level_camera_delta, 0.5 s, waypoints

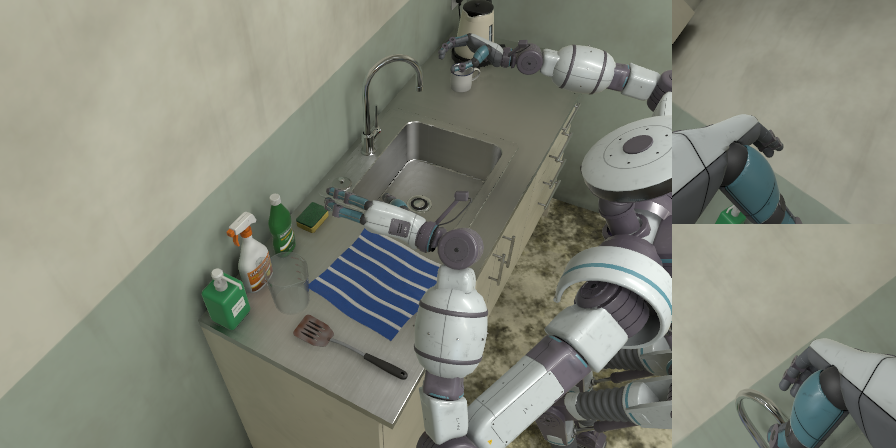R 285 1083 1708, -91 20 -38, -42 -29 86, 52, tips 21 22 153, 30 94 155, 6 95 154. L -16 929 945, -47 29 83, 84 43 32, 119, tips 21 13 152, 30 -130 154, 6 -130 154. Camera 1397, -6 73 68, 100 8 0

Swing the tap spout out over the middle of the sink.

R489508536510507436501t500500500i500501499m500500500 L499502501500500500500
